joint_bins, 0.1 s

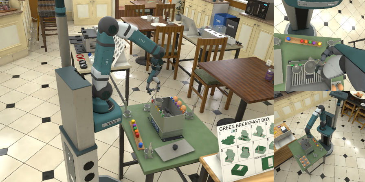R joints 4 1 125 55 -127, 414 -62 307, 32 -51 -80, -44 67 -60, 28, tips 18 53 117, 23 72 97, 4 120 123. Torso joints 677. Base. Camera -440 -996 1033, 51 69 -51, 82 -57 5

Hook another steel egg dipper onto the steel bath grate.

129 130 126 129 104 36 128 128 128 128 128 128 128 128 128 128 128 128 128
